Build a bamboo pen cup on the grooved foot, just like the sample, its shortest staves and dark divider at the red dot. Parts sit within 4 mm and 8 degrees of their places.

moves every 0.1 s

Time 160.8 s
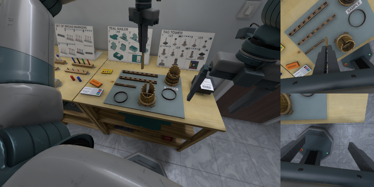C549 R561572297500600500593500463128e640521271 L502560371499600500569501428004e421503346

L519503452499569500500e512509507
L516509461499558500500
L510527474499539500500
L505547485500521500500
L501566493e498533514
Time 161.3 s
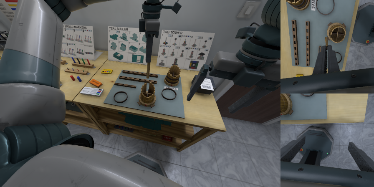C549 R561572297500600500593500463128e640521271 L508567357499600500502500400004e424509350

L499574496e497536514
L499565497e498532512
L499549497e500526509
L500527498e500515505
L500512498
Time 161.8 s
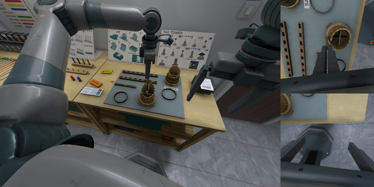C549 R561572297500600500593500463128e640521270 L508591356499600500500500400004e424520354

hold
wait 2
L500499498
L500500496499500500500
L500500493
L500500492
